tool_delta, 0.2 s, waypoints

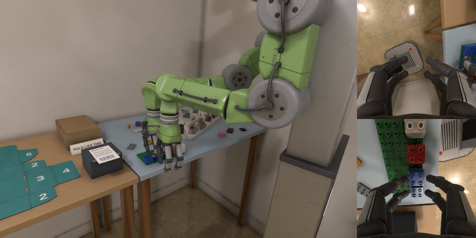R -84 418 778, 0 100 0, 57 0 -82, 39, tips 18 -27 147, 18 28 147, -18 26 147, -18 -26 146. L -21 380 619, 0 100 0, -40 0 92, 36, tips 19 26 147, 18 -26 146, -18 -26 146, -18 26 147. Base. Camera 467, 1 34 94, 100 -3 0

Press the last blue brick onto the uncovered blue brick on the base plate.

R501499481500500500503t500497500i500500500m500503500r500497500 L500500500500500500501t500500500i500500500m500500501r500500500 B500500500
